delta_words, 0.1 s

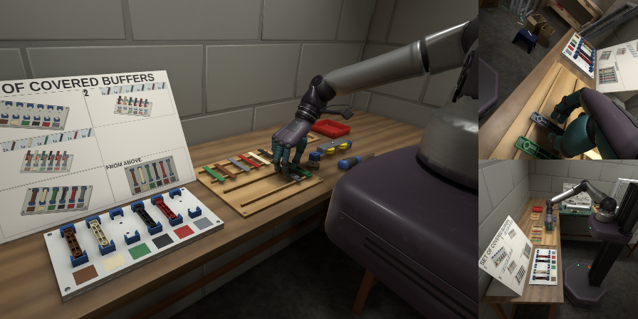R 157 369 698, 0 100 0, -78 0 -63, 21, tips 15 29 124, 24 65 126, 7 65 125, -10 40 66, -21 39 60. Base. Camera 398, 3 45 89, 100 -6 0

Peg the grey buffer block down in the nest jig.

R right 1 down 6 tipaway 0 open 1t500500500m500500500r500500500l500500499 B500500500
